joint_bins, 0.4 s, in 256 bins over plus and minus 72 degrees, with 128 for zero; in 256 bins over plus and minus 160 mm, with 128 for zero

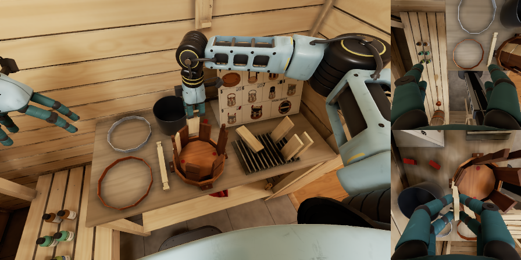R joints 95 34 -97 96 -87 85 62, 491 -111 1034, 2 0 -100, -100 1 -2, 5, tips 18 -10 130, 19 11 130, -19 11 130, -19 -10 130. L joints 116 62 -100 110 106 -98 137, 434 264 1153, 0 0 -100, 0 -100 0, 112, tips 19 66 131, 19 -66 131, -19 -66 131, -19 66 131. Torso joints 770. Base. Head -15 54. Camera 124 -19 1460, 56 -15 -81, -26 -96 0

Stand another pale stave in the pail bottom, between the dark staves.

121 126 125 124 124 123 126 0 128 128 128 128 128 128 128 128 128 128 128 128 128 128 128 128 128 128 128 255 128 128 128 128 128 128 128 128 128 128 128 128 128 128 128 128 128 128
